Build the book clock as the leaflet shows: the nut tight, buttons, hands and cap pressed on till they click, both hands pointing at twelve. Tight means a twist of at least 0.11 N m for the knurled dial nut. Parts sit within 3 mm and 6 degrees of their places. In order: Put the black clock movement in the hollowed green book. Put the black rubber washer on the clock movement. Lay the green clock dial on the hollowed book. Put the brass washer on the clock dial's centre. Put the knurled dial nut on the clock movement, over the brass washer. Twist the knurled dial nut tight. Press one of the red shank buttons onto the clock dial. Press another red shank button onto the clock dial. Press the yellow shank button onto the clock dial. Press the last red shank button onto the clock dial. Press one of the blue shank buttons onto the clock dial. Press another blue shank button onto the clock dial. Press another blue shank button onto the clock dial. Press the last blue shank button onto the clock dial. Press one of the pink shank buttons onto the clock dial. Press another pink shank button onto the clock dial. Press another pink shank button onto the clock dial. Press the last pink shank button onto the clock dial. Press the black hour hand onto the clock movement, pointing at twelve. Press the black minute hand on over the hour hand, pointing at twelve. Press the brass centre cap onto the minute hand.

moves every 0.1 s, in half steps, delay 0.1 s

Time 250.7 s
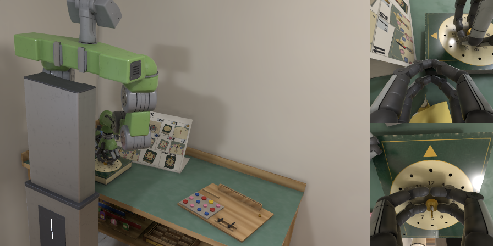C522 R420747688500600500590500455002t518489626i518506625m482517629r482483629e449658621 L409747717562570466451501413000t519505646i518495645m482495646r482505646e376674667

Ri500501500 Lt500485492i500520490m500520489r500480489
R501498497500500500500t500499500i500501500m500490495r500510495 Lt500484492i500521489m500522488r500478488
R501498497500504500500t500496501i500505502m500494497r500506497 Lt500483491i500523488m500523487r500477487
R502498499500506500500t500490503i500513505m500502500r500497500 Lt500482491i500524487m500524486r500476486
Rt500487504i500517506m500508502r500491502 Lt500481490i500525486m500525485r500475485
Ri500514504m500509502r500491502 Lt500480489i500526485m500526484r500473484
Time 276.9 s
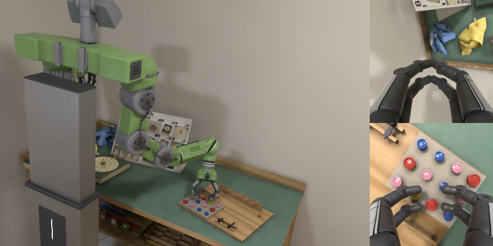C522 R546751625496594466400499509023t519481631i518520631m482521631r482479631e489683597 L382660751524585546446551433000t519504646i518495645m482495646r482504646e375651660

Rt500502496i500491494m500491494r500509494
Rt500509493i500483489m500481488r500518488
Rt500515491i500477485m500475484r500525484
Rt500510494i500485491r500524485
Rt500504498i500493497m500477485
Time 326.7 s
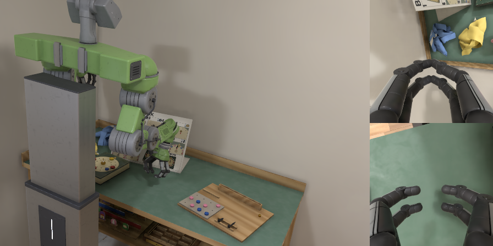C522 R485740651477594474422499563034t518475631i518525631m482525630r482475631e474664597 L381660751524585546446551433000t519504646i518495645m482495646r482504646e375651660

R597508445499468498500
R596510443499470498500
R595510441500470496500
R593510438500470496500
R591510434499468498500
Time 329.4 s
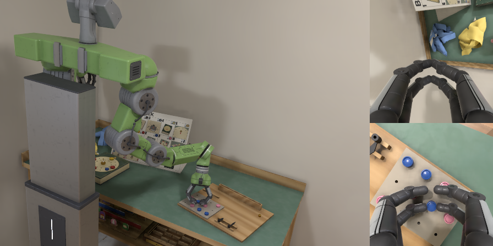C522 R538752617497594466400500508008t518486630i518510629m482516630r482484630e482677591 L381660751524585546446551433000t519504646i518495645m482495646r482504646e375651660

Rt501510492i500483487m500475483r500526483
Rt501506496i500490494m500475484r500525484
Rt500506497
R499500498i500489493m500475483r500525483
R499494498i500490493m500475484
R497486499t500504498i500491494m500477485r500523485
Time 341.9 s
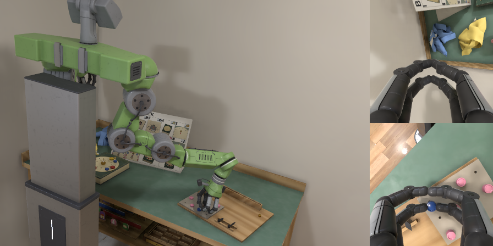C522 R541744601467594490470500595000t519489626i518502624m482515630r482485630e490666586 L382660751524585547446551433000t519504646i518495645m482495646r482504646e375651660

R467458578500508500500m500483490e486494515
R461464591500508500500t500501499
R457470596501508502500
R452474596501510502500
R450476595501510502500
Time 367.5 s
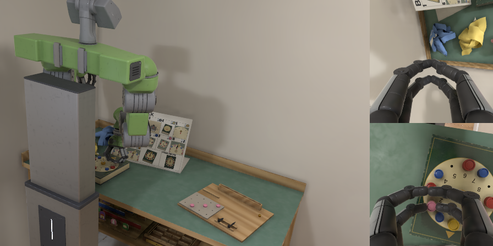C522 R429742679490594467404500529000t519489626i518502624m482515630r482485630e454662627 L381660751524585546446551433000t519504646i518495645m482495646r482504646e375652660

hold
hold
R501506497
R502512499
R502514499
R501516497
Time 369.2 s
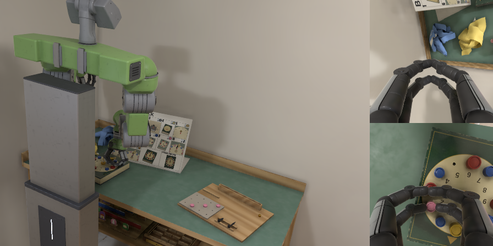C522 R429746679490594468404500529000t519489626i518502624m482515629r482484629e454665627 L381660751524585547446552433000t519504646i518495645m482495646r482504646e375652660

R501500497t500487504i500522506m500510501r500491501
R501496497m500512502r500490502
R502490496m500510502r500491502
R513476495m500508502r500493502
R528462497500502500500i500501500m500501500r500498500
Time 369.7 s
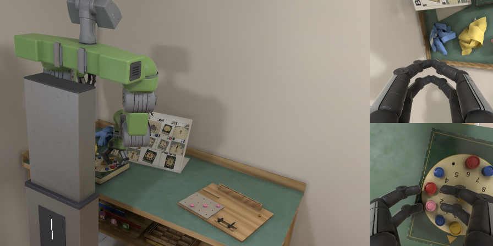C522 R429745679490594467404500529033t519476631i518524630m482525630r482475630e454665627 L381660751524585546446551433000t519504646i518495645m482495646r482504646e375652660

R558466500500504500500m500498500r500501500
R588482499500508500500r500503500
R606492495500510500500m500498500r500502500
R610496490500510500500
R609498484499508498500
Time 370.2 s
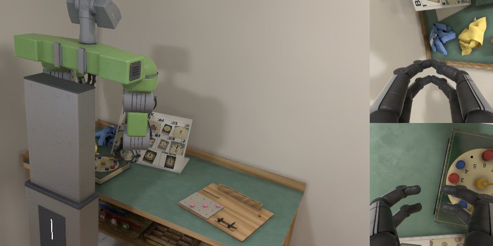C522 R450739679487594469406499535034t519475631i518525631m482526631r482474631e464663622 L381660751524585546446551433000t519504646i518495645m482495646r482504646e375652660

R609500480499508498500
R606500472499510498500
R605502465499512498500
R603504458499512498500
R600504452500510500500
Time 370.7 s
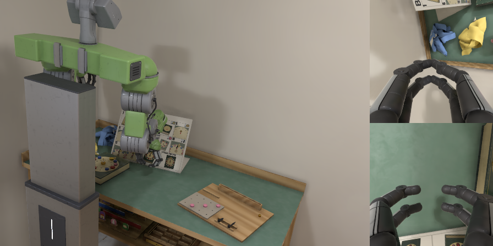C522 R478739672484594469410499544034t519475631i518525631m482525631r482474631e475664616 L381660751524585546446551433000t519504646i518495645m482495646r482504646e375652660

R596504443500510500500
R592506436501510497500
R585506428501512497500
R580506422499512498500
R572508418499510498500
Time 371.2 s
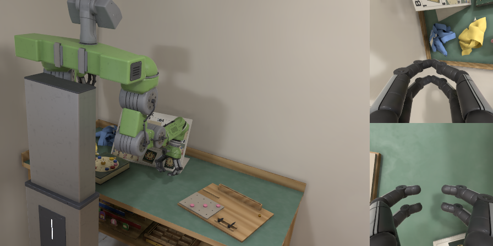C522 R502741656481594472416499553034t519475631i518525631m482525631r482474631e481666605 L381660751524585546446551433000t519504646i518495645m482495646r482504646e375652660

R567510414499510498500
R561510408499510498500
R558510405499510498500
R551512402499510498500
R546512401497508499500
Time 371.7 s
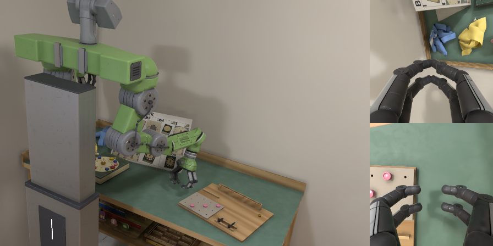C522 R519744633478594474421499561034t519475631i518525631m482525631r482474631e481669593 L381660751524585546446551433000t519504646i518495645m482495646r482504646e375652660

R537512406497508499500
R531514414499508498500
R522516431
R514516452499502498500
R506510475
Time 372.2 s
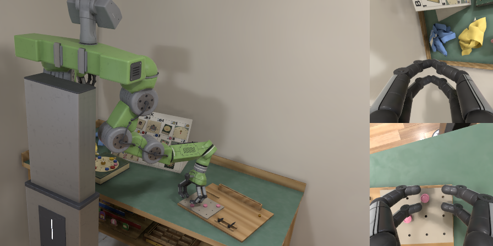C522 R528747611477594475425499566034t519475631i518525631m482525631r482474631e478672586 L381660751524585546446551433000t519504646i518495645m482495646r482504646e375652660

hold
R499500498
hold
R499502498t499502500i500497500m500497500r500503500
R499512498t499507500i500492500m500491500r500509500
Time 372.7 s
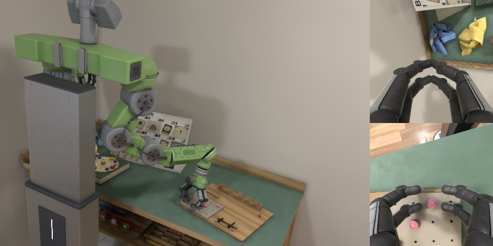C522 R528748609477594475425500567034t519475631i518525631m482525631r482475631e478673586 L382660751524585546446551433000t519504646i518495645m482495646r482504646e375652660

R497522499t500511500i500488500m500488500r500512500
R497520499t500510500i500489500m500489500r500511500
R499512498t500507500i500495500m500494500r500506500
Rt500495499i500498499m500497498r500503498
Rt500499496i500491494m500488493r500512493
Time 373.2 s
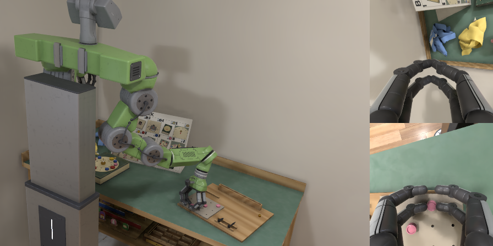C522 R528752609478594475425500567009t518488631i518513631m482516631r482484631e478674586 L381660751524585546446551433000t519504646i518495645m482495646r482504646e375652660

Rt500506493i500483488m500479487r500521487
Rt500514491i500479484m500474482r500527482
Rt500510494i500486490
Rt500507497i500490495m500474483r500526483
R499502498t500506498i500491495m500475484r500525484
R499500498t500505498m500476485r500524485
R499494498t500503498i500493495m500478487r500522487
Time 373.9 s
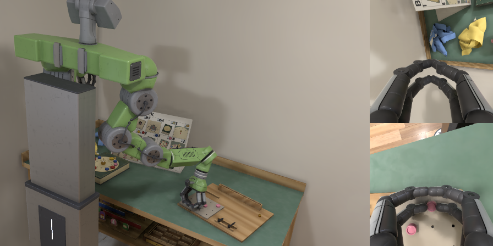C522 R528752609478594475425500567000t518490626i518502625m482515630r482485630e478674586 L381660751524585546446551433000t519504646i518495645m482495646r482504646e375652660

R498486501t500502498i500495496m500480488r500520488
R493472509500502500500t500501499i500496497m500481489r500519489
R485464523500504500500t500501500i500497498m500482490r500518490
R472464547500506500500t500501500i500498498r500517490
R458470567498508501500e500486516
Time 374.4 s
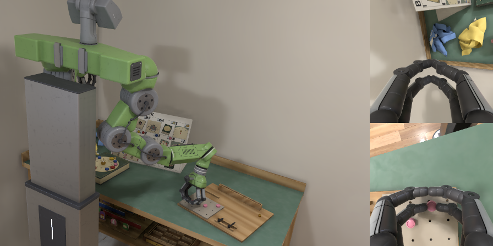C522 R527747612477594475426500568000t518489626i518502624m482515630r482485630e478672586 L382660751524585546446551433000t519504646i518495645m482495646r482504646e375652660

R448476580498508501500t500501499m500483490e500492519
R442480586501508502500e501492521
R434484585501510502500e499496522
R430486581501512502500i500498499e498496524
R426486579501512502500e495494524
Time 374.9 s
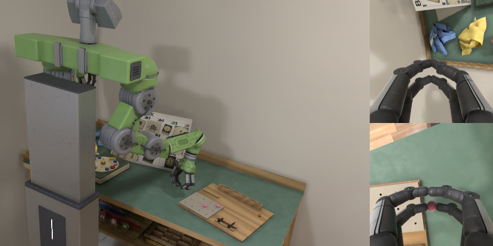C522 R513741633476594476431501573000t518489626i518502624m482515630r482485630e477669591 L382660751524585546446551433000t519504646i518495645m482495646r482504646e375652660

R422486576504512502500e495498524
R416490571502512503500e492500521
R413490565501512502500e490498522
R409490559501512502500
R404492554501512502500
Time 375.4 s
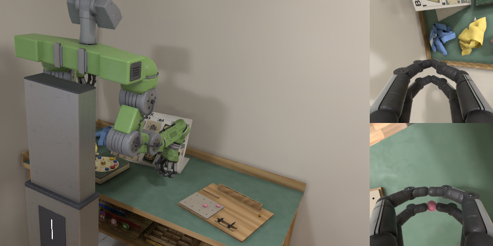C522 R489738654474594479440501580000t518489626i518502624m482515630r482485630e474668598 L381660751524585546446551433000t519504646i518495645m482495646r482504646e375652660

R402494547501512502500
R399494541503512501500
R397496534503512501500
R395496527502512503500
R393498519502512503500
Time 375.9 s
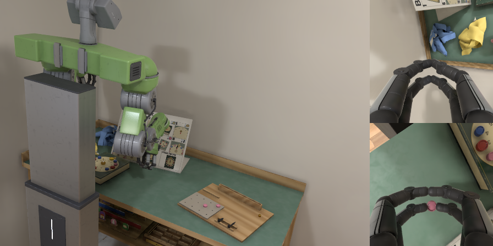C522 R462736666472594482448501586000t518489626i518502624m482515630r482485630e469666601 L381660751524585546446551433000t519504646i518495645m482495646r482504646e375652660

R393498515501512502500
R391500509501512502500
R390502503501512502500
R390506495501512502500
R392508490502510503500
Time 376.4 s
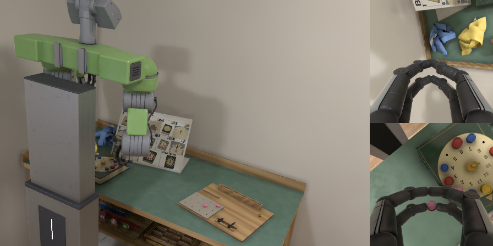C522 R433737669470594485458501591000t518489626i518502624m482515630r482485630e462666602 L381660751524585546446551433000t519504646i518495645m482495646r482504646e375652660

R401510487502508503500
R413514487501508502500
R433518489501508502500
R454520490
R478514494
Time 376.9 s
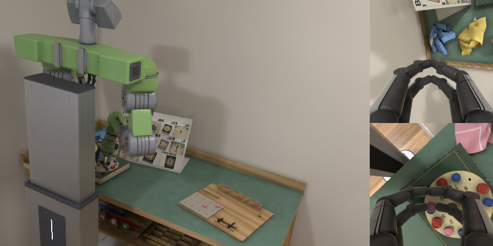C522 R412740666469594487464501593000t518489626i518502624m482515630r482485630e458667603 L381660751524585546446551433000t519504646i518495645m482495646r482504646e375652660

hold
Re503520493
Re503520493
hold
hold
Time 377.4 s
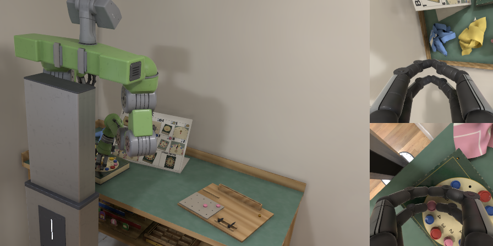C522 R409742666468594488464500593000t518489626i518502624m482515630r482485630e457670603 L381660751524585546446551433000t519504646i518495645m482495646r482504646e375652660

hold
R501506497
R502512496
R502516496
R502516496
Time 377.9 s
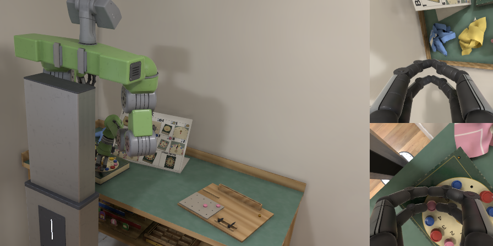C522 R409744666468594488464500593000t518489626i518502624m482515630r482485630e457671603 L381660751524585546446551433000t519504646i518495645m482495646r482504646e375652660

R501518497
R501516497
R501514497m500483491
Rt500502499i500496498m500482490r500519490
Ri500496497m500481490r500520490
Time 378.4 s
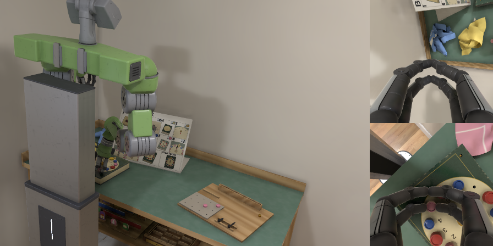C522 R409746666468594489465499594000t518489626i518502624m482515629r482484629e457671603 L381660751524585547446552433000t519504646i518495645m482495646r482504646e375652660

Rt500503499
Ri500496497
hold
Rt500502500
R502508496t500498502i500502501m500488494r500514494
R502504496t500491503i500514504m500500499r500502499
R502502496t500487504i500522506m500509501r500492501
R502500496t500489503i500519505m500511502r500490502
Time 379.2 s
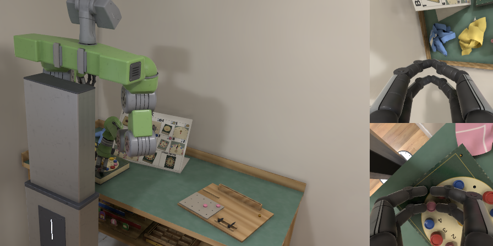C522 R409746666469594488465500593016t518481629i518513628m482517629r482482629e457671603 L381660751524585546446551433000t519504646i518495645m482495646r482504646e375652660

R501496497m500511502r500490502
R502490496i500505501r500492502
R507470496m500505501r500494501
R517450501m500500501r500499500
R549450508m500498500r500502500
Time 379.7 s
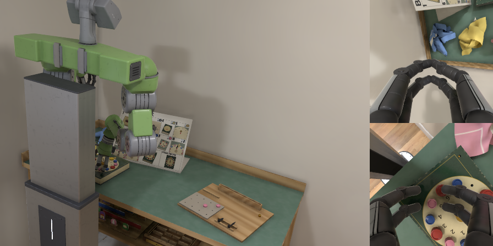C522 R411740666468594488465500594034t518475631i518525631m482528631r482472631e458669602 L381660751524585546446551433000t519504646i518495645m482495646r482504646e375652660

R580462513r500503500
R601472514
R608480513499502498500
R612486508499502498500
R611490504
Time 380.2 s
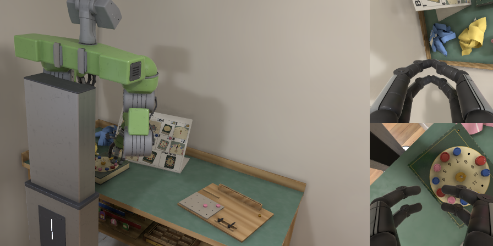C522 R436733670468594488465500594034t518475631i518525631m482526631r482474631e464666600 L381660751524585546446551433000t519504646i518495645m482495646r482504646e375652660

R610494497
R610496493
R611498487499502498500
R613500482
R611502476
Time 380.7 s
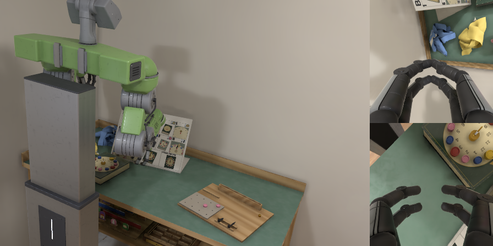C522 R465732668467594488466500594034t518475631i518525631m482526631r482474631e471665600 L381660751524585546446551433000t519504646i518495645m482495646r482504646e375652660

R608502471
R607504464
R605504458501502497500
R602506453
R598508446
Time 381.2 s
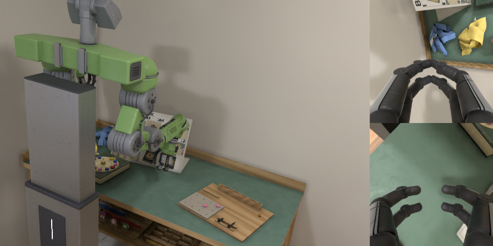C522 R493733658467594489468500595034t518475631i518525631m482526631r482474631e477665598 L381660751524585546446551433000t519504646i518495645m482495646r482504646e375652660

R595510441499500498500
R592512436
R589512431
R585514428
R582516423499502498500
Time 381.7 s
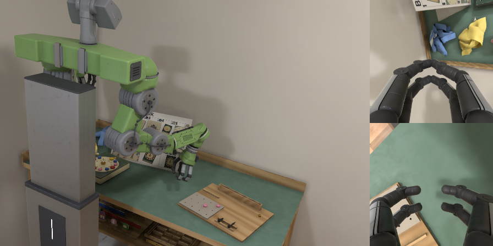C522 R515736644467594489468499595034t518475631i518525631m482526631r482474631e482667596 L381660751524585546446551433000t519504646i518495645m482495646r482504646e375652660

R579518421
R575520418
R569524417
R561528419
R551532430
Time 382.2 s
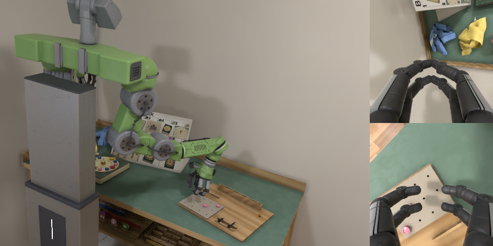C522 R535741623467594490469499595034t518475631i518525631m482526631r482474631e489670592 L382660751524585546446551433000t519504646i518495645m482495646r482504646e375652660

R537534448
R523530465
R510520482
hold
R499500498
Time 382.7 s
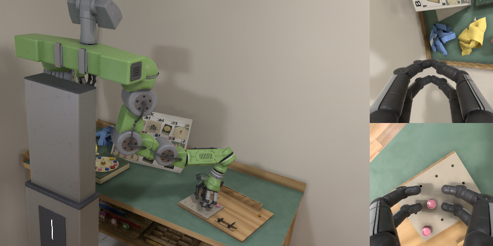C522 R542748613467594489469500595034t518475631i518525631m482525631r482474631e493674590 L382660751524585546446551433000t519504646i518495645m482495646r482504646e375652660

hold
R499500498t500502500i500497500m500497500r500503500
R501512497500502500500t500507500i500492500m500491500r500509500
R501522497t500511500i500488500m500488500r500512500
R499520498t500510500i500489500m500489500r500511500
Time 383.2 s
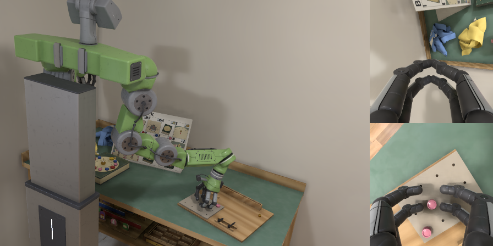C522 R542751613467594489469500595020t518482631i518518631m482518631r482482631e493675590 L382660751524585546446551433000t519504646i518495645m482495646r482504646e375652660

R500510500t500507500i500495500m500494500r500506500
Rt500495498i500498498m500497498r500503498
Rt500499496i500491494m500488493r500512493
R499504498t500506493i500483488m500479486r500521486
Rt500513491i500479484m500474481r500527481
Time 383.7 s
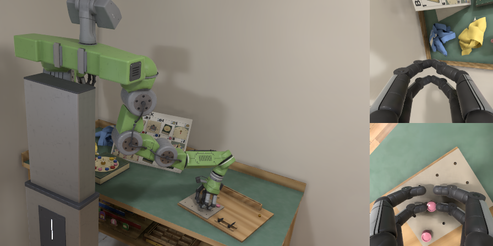C522 R542752613468594489469500595001t518487627i518505625m482515630r482485630e493676590 L381660751524585546446551433000t519504646i518495645m482495646r482504646e375652660

Rt500510494i500486491m500474482
Rt501507497i500490495m500475483r500526483
Ri500490494m500474483
R499500498m500475483r500525483
R499494498t500504498i500491493m500476485r500524485
